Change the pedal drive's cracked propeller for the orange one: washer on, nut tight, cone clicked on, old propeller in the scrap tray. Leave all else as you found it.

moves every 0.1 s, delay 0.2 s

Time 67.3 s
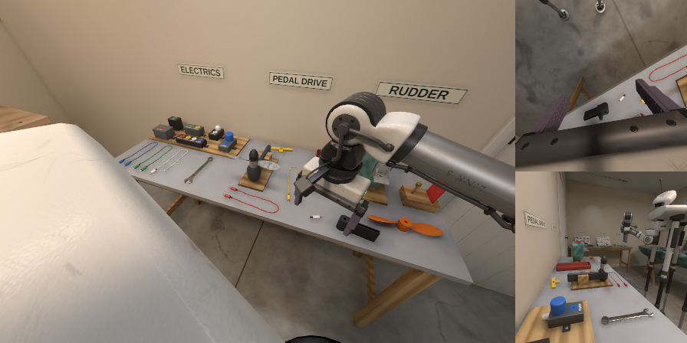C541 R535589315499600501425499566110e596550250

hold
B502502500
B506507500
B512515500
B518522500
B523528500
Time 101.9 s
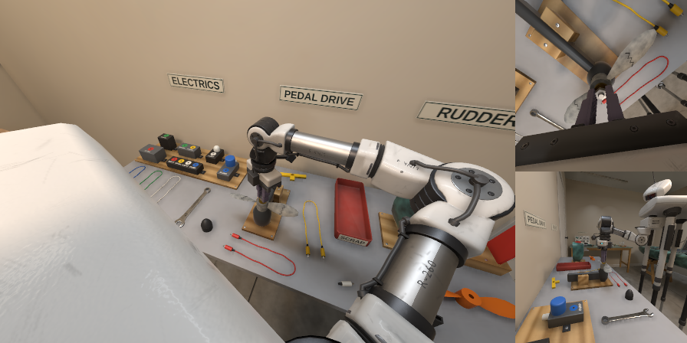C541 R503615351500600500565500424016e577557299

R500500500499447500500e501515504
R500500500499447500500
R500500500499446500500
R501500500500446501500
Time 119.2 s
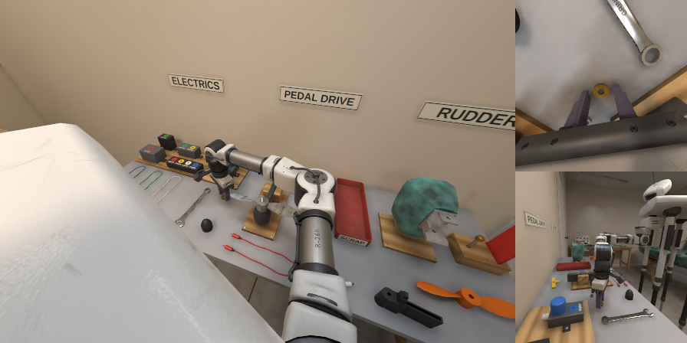C541 R463650385500600500438500578038e534583328

R504455497500514500500
R507450494500515500500
R511450490500515500500
R516452486499515500500
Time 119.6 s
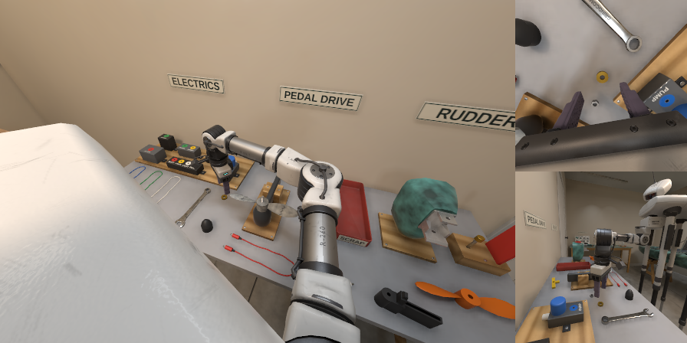C541 R464634384500600500453500588062e535577328

R522457481499515500500
R528463477500515500500
R533472472500515500500
R537481469500515500500
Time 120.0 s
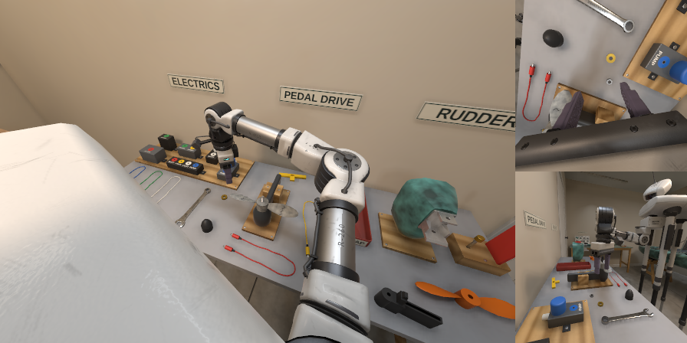C541 R472614377500600500474500597062e543566324

R539492467499515500500
R540501466499515500500
R538509468499515500500
R533514472499515500500
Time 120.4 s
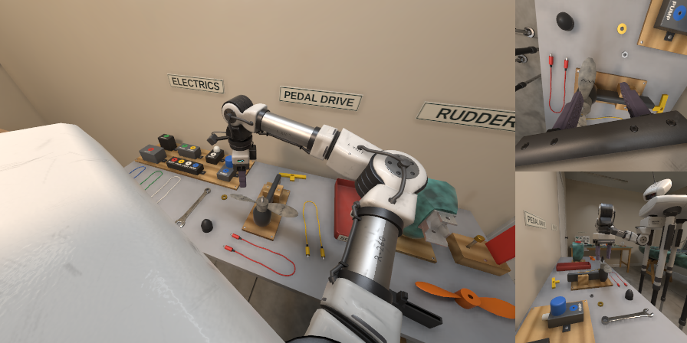C541 R488607363500600501497499600062e560561314

R524518479499514500500
R517520486500514500500
R508520493500515500500
R503518497500514500500
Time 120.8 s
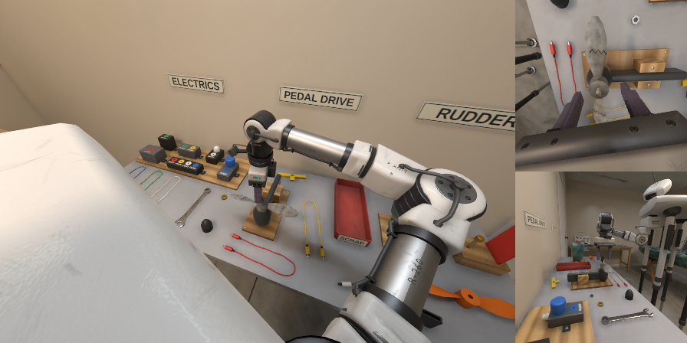C541 R501613353500600500519500598062e575562302

R500511500500508500500
R500504500
hold
hold
